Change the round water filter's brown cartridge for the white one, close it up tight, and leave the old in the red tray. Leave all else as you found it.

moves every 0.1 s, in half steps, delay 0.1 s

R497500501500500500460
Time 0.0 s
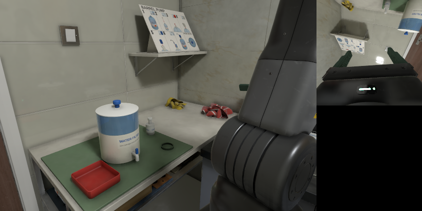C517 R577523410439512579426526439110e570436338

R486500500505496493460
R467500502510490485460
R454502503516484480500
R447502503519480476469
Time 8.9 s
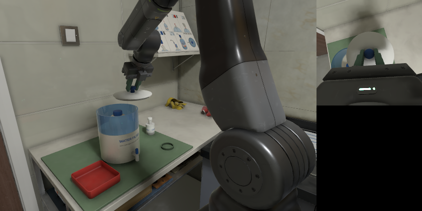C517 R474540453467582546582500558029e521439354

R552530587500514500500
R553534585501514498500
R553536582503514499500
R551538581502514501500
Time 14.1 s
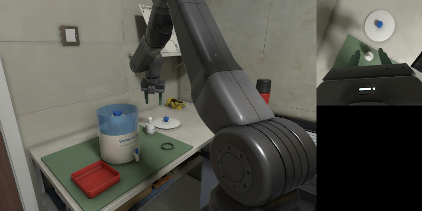C517 R493564482500593535598507483056e512460387

R448454406479526505500
R449456404479526505500
R446458405482526505500
R445460404482526505500
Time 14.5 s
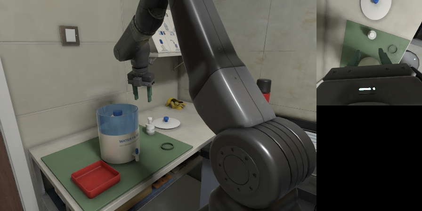C517 R482554462502598522592506462056e509452375

R444464401479526505500
R446468402479526505500
R446470405481526504500
R451478416482522505500
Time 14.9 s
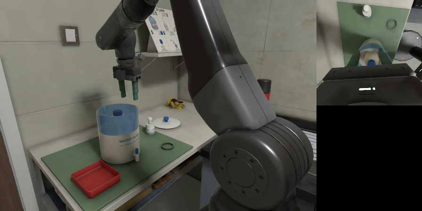C517 R468546439502600506581502442056e508446362

R460490431487518505500
R474502453492510502500
R485508473
R494508488499500502500
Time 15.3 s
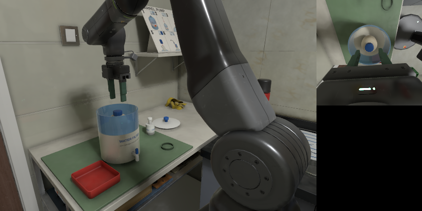C517 R462545428501600500576499435056e506445358

hold
R501498498
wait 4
R503500499
hold
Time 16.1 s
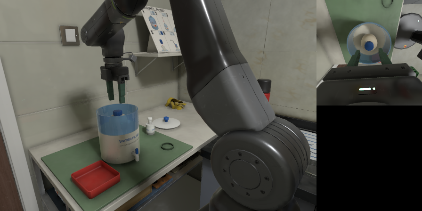C517 R461546428500600500576500435056e506445358

hold
hold
R503518499
R503538499
R501546498
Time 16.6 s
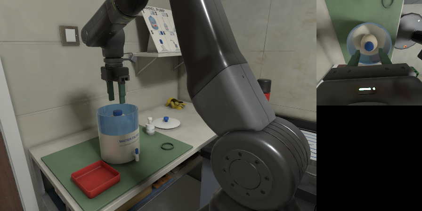C517 R462549428500600500576500435056e505446360

R501544498
R501536498
R503524499
R501512498
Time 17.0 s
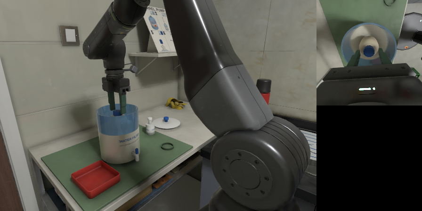C517 R461557428500600500576500435056e503448362

hold
hold
R503498499500500500460
R503498499500500500460
R501498498500500500460
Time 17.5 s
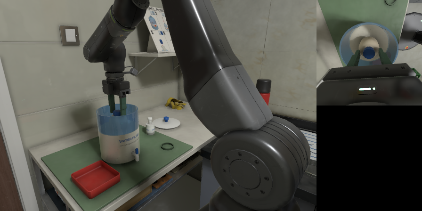C517 R462559428500600500576500435056e502448362

hold
R501498498500500500461
hold
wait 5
R502498497500458500500
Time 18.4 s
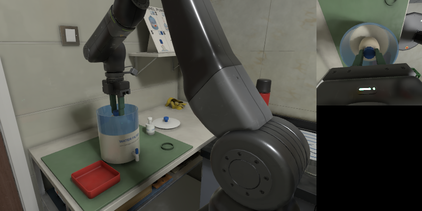C517 R461559428500600500576500435035e502448362

R501498498500416500500
R502498497500398500500
R502498497500396500500
R502498497500398500500
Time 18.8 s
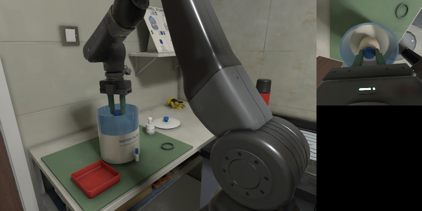C517 R461559428500600500599500488035e502448362

R502498497500398500500
R502498497500398500500
R502498497500398500500
R502498497500398500500
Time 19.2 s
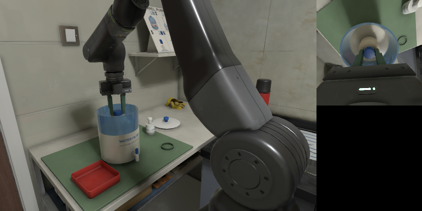C517 R461558428500600500580500560035e502448362

R504498498498398499500
R504498498498398499500
R504498498500398500500
R504498498500398500500
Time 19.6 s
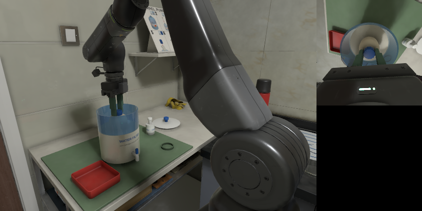C517 R461558428500600500517500599035e502448362

R504498498500398500500
R504498501500398500500
R504498501500398500500
R504498501500398500500
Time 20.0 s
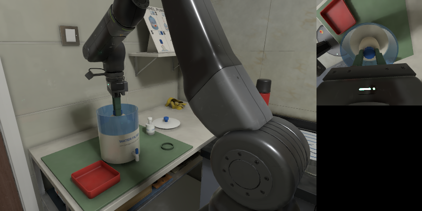C517 R461558427500600500444500583035e502448362

R504498501500398500500
R503498502500398500500
R503498502500400500500
R502498501500400500500
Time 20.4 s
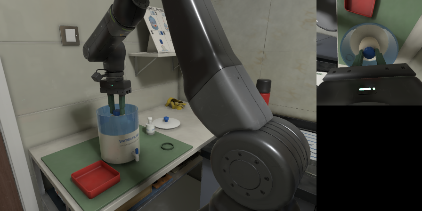C517 R461558427500600499405500531035e502448362

R502498501501402498500
R502498501502420501500
R502498501502444501500
R502498501502470501500
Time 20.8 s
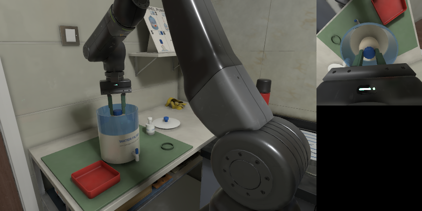C517 R461558427500600499409500459035e502448362

hold
hold
R502498501502500501512
hold
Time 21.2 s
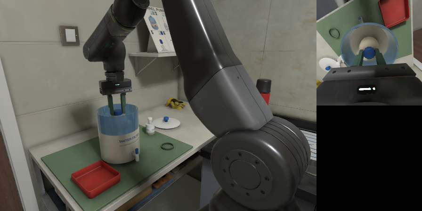C517 R461558427500600499413500451035e502448362

hold
hold
R501498498500508500500
R501498498500544500500
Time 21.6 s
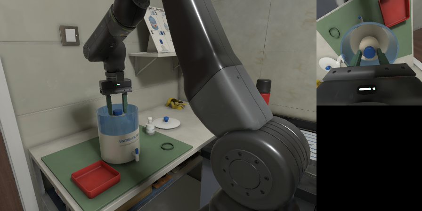C517 R461558428500600500412500453047e503448362

R500498500500584500500
R501498498500604500500
R501500498500608500500
R501500498500608500500
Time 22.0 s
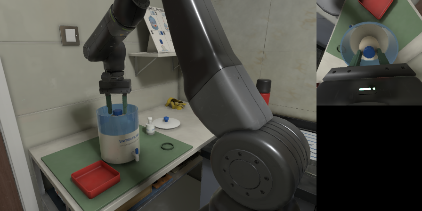C517 R461558428500600500402500522047e503448362

R501498498500608500500
R501498498500608500500
R501498498500608500500
R503500499500608500500
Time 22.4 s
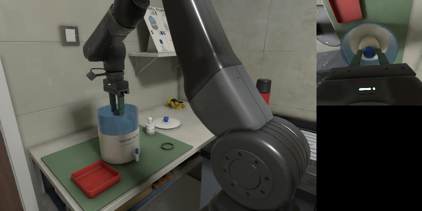C517 R461558428500600500449500586047e503448362

R503498499500608500500
R501498498498608499500
R501498498498608499500
R500500500500608500500
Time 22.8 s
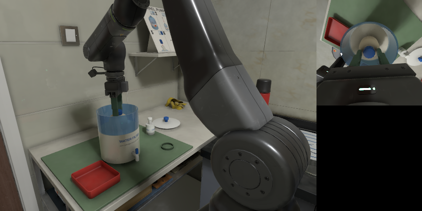C517 R461558428500600499527501596047e502448362

R501498498500608500500
R501498498500608500500
R501498498501608498500
R501498498500606500500
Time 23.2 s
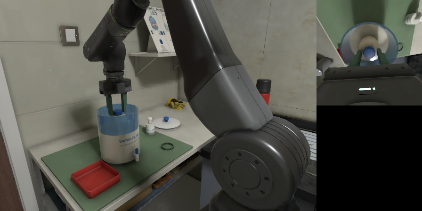C517 R461558428500600500588500547047e502448362

R501500498500606500500
R503498499500608500500
R501498498500608500500
R501498498500608500500
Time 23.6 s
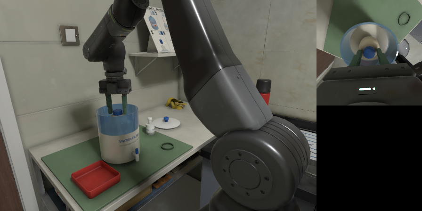C517 R461558428500600500598500479047e502448362

R501500498500608500500
R501500498500608500500
R503498499500604500500
R503498499500584500500
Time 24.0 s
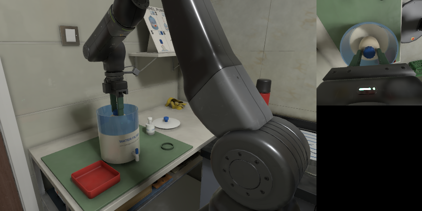C517 R461558428500600499544499410047e502448362

R501498498500560500500
R501498498501532498500
hold
hold
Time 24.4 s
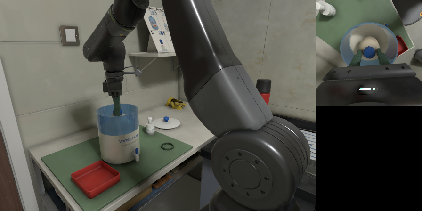C517 R461558428501600500517499401047e502448362

R501500498502500501460
R501500498502500501460
R501498498500498500460
hold
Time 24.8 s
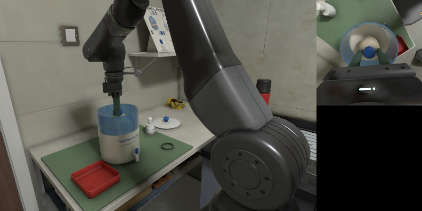C517 R461558428500600500517500401047e502448362

R501498498500500500460
hold
R501498498499492502500
R501498498499454502500
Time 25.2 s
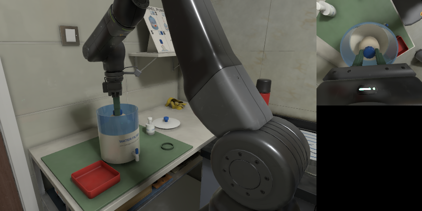C517 R461558428500600500520500402034e502448362

R501498498500414500500
R501498498500396500500
R501498498500392500500
R501498498500392500500
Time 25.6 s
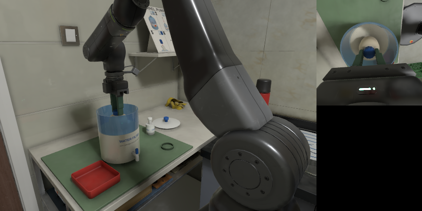C517 R461558428500600500579500439034e502448362

R501498498500392500500
R501498498500390500500
R501498498500390500500
R501498498500392500500
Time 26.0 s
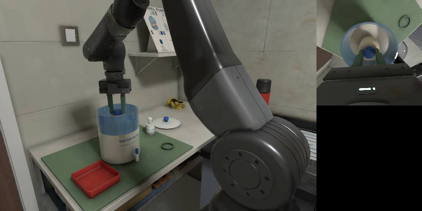C517 R461558428500600500599500516034e502448362

R503498499500392500500
R503498499500390500500
R501498498500390500500
R501498498500392500500
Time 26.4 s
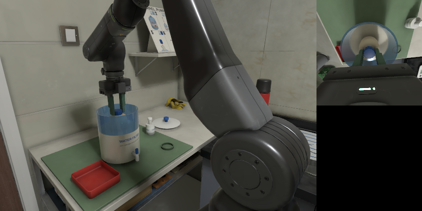C517 R461558428500600500556500583034e503448362

R501498498500392500500
R503498499500392500500
R503498499500390500500
R503498499500390500500
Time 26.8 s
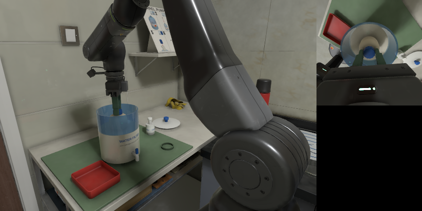C517 R461558428500600500478500598034e503448362

R503498499500392500500
R503498499500392500500
R503498499500396500500
R503498499500416500500
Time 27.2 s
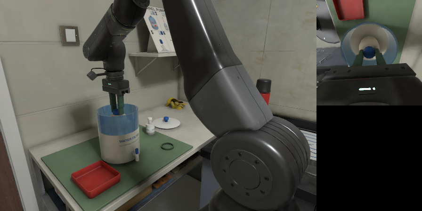C517 R461558428500600500415500552034e503448362

R503498499500442500500
R503498499500470500500
hold
hold
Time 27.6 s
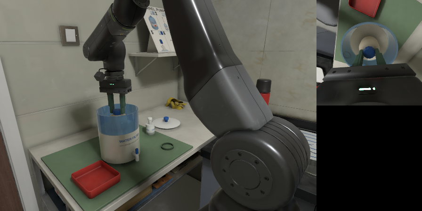C517 R461557428500600500404500527034e503448362

R503498499500502500513
hold
hold
R501498498500500500500
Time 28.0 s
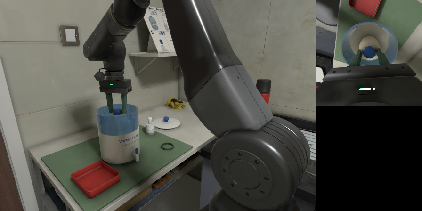C517 R461557428500600500404500527047e503448362

R501500498500508500500
R501500498500544500500
R501498498500584500500
R501498498500604500500
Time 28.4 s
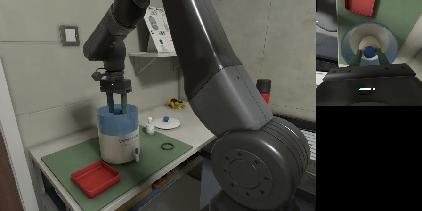C517 R461557428500600500417500556047e503448362

R501498498500608500500
R501500498500608500500
R501498498500608500500
R501498498500608500500
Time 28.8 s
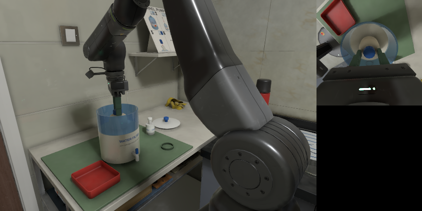C517 R461557428500600500484500599047e503448362

R500498500500608500500
R500500500500608500500
R501500498500606500500
R501498498500606500500
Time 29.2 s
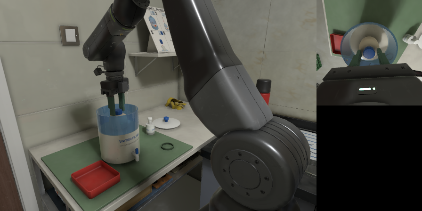C517 R461558428500600500560500580047e503448362

R501498498500608500500
R503498499500608500500
R503498499500608500500
R501498498500608500500
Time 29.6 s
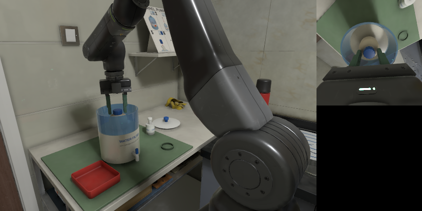C517 R461557428500600500599500512047e503448362

R501498498500608500500
R501500498500608500500
R501500498500604500500
R501498498500584500500
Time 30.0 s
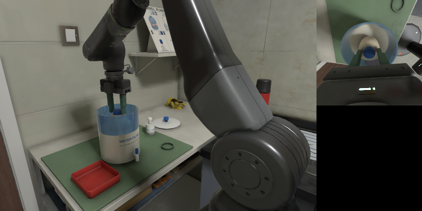C517 R461558428500600500578499437047e502448362

R501498498500558500500
R503498499502530501500
R503498499502510501500
R501498498
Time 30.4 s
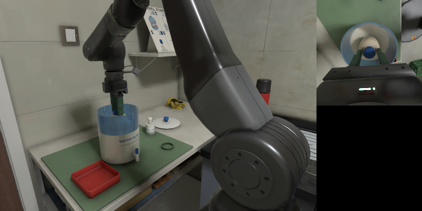C517 R461557428500600500557500418047e503448362

R501500498500500500460
R501500498500500500460
R501498498500500500460
hold
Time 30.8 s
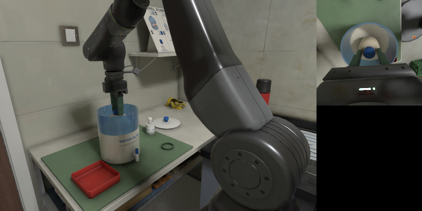C517 R461558428500600500557500418045e503448362

R501498498500500500460
R501498498500500500490
R501498498500492500490
R501498498500454500490
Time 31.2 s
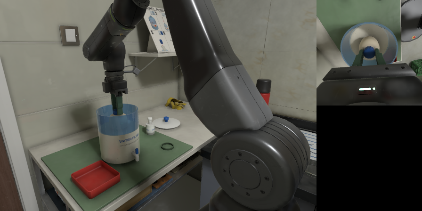C517 R461557428500600500557500418035e503448362

R501498498500414500500
R501498498500394500500
R501498498500392500500
R501498498500392500500
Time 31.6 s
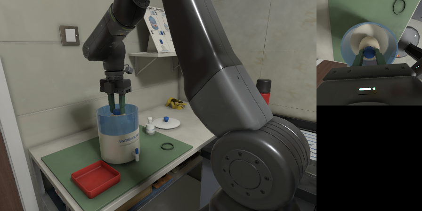C517 R461557428500600500597500478035e503448362

R501498498500390500500
R501498498500390500500
R501498498500392500500
R503498499500392500500
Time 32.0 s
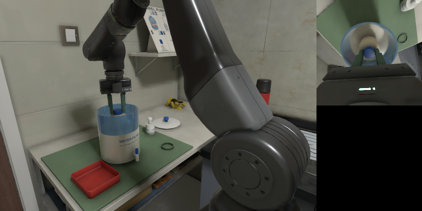C517 R461557428500600500583500556035e503448362

R503498499500390500500
R503498499500390500500
R501498498500392500500
R501498498500392500500
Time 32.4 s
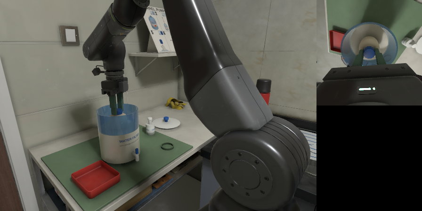C517 R461557428500600500516500599035e503448362

R503498499500390500500
R503498499500390500500
R503498499500392500500
R503496499500392500500
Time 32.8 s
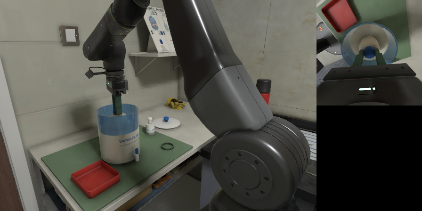C517 R461557428500600500439500579035e503448362

R503496499500392500500
R503494499500390500500
R503492499500394500500
R503490499500418500500
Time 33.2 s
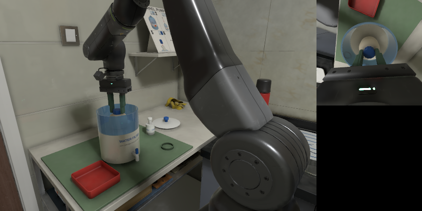C517 R461557428500600500402500520035e503448362

R501490498500444500500
R501496498500470500500
hold
hold
